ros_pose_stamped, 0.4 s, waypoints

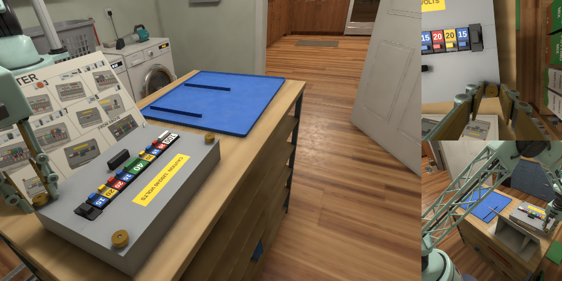R 798 -374 981, 0 1 -100, -17 -98 -1, 35. Base. Camera 1305 -487 1312, -46 69 -55, 86 51 -9
pose: {position: {x: 0.7980, y: -0.3745, z: 0.9807}, orientation: {x: -0.996, y: 0.087, z: 0.002, w: 0.004}}
gripper: {position: 0.0351}
base: {forward: 0.0000, left: 0.0000, turn_left: 0.000}

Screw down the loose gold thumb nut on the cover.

pose: {position: {x: 0.7982, y: -0.3741, z: 0.9804}, orientation: {x: -0.972, y: -0.237, z: -0.001, w: 0.002}}
